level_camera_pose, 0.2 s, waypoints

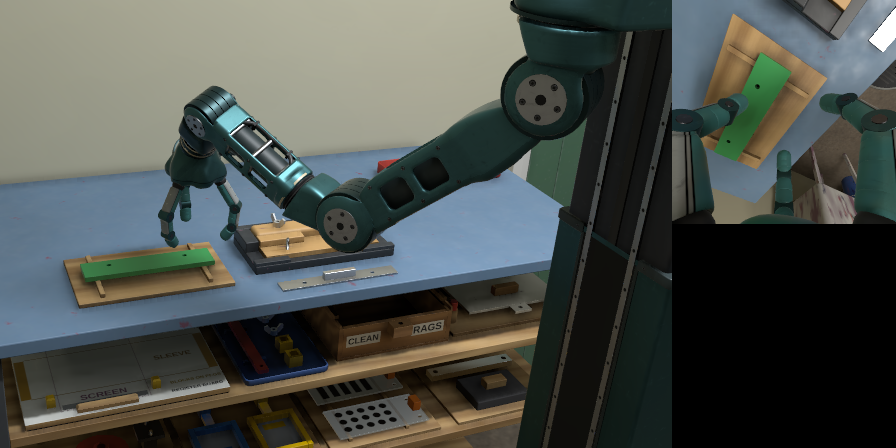R -189 672 1377, -2 100 5, 42 5 -90, 85, tips 0 -51 153, 44 25 153, -44 25 152. Base. Camera 772, 3 43 90, 100 -7 0
R453668594498600505542505410085t500500500i500500500m500500500 B500500500

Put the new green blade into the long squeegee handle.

B552500500
